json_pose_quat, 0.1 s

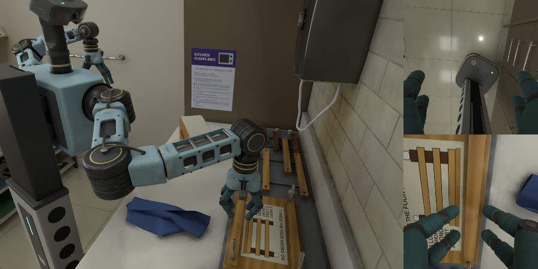R 147 -622 69, 1 0 -100, -48 88 0, 28, tips 19 -22 131, 19 23 131, -19 22 131, -19 -22 131. L 322 260 222, 0 0 -100, 48 -88 0, 112, tips 19 66 131, 19 -66 131, -19 -66 131, -19 66 131. Base. Camera -357 -864 563, 72 53 -45, 61 -80 2
{"right": {"position": [0.147, -0.622, 0.069], "rotation": [0.006, -0.245, 0.969, 0.000], "gripper": 0.028, "thumb": [0.019, -0.022, 0.131], "index": [0.019, 0.023, 0.131], "middle": [-0.019, 0.022, 0.131], "ring": [-0.019, -0.022, 0.131]}, "left": {"position": [0.322, 0.260, 0.222], "rotation": [0.001, -0.969, -0.247, 0.002], "gripper": 0.112, "thumb": [0.019, 0.066, 0.131], "index": [0.019, -0.066, 0.131], "middle": [-0.019, -0.066, 0.131], "ring": [-0.019, 0.066, 0.131]}, "base": [0.000, 0.000, 0.000]}

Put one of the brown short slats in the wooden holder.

{"right": {"position": [0.183, -0.604, 0.106], "rotation": [0.005, -0.245, 0.969, 0.000], "thumb": [0.019, -0.023, 0.131], "index": [0.019, 0.022, 0.131]}, "left": {"rotation": [0.000, -0.969, -0.247, 0.002]}}
